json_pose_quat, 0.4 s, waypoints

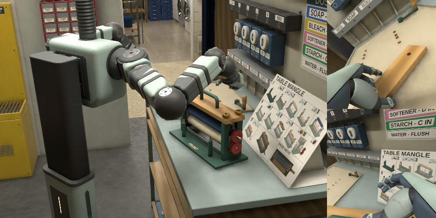R 354 -402 1144, 35 73 -59, 82 -54 -18, 57, tips 12 4 104, 20 74 105, 5 74 105, -8 34 55. L 638 124 881, 0 -21 -98, -96 29 -7, 27, tips 11 -19 106, 18 -88 105, 5 -30 61, -11 -79 102. Base. Camera -824 -1128 1605, 69 61 -38, 65 -76 -3
{"right": {"position": [0.354, -0.402, 1.144], "rotation": [0.283, -0.802, -0.388, -0.355], "gripper": 0.057, "thumb": [0.012, 0.004, 0.104], "index": [0.020, 0.074, 0.105], "middle": [0.005, 0.074, 0.105], "ring": [-0.008, 0.034, 0.055]}, "left": {"position": [0.638, 0.124, 0.881], "rotation": [0.062, 0.591, -0.800, 0.087], "gripper": 0.027, "thumb": [0.011, -0.019, 0.106], "index": [0.018, -0.088, 0.105], "middle": [0.005, -0.030, 0.061], "ring": [-0.011, -0.079, 0.102]}, "base": [0.000, 0.000, 0.000]}

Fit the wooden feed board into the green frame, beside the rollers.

{"right": {"middle": [0.004, 0.074, 0.105]}, "left": {"position": [0.638, 0.123, 0.881], "rotation": [0.063, 0.591, -0.800, 0.086], "gripper": 0.047, "thumb": [0.013, -0.002, 0.104], "index": [0.018, -0.092, 0.103], "ring": [-0.011, -0.084, 0.102]}}
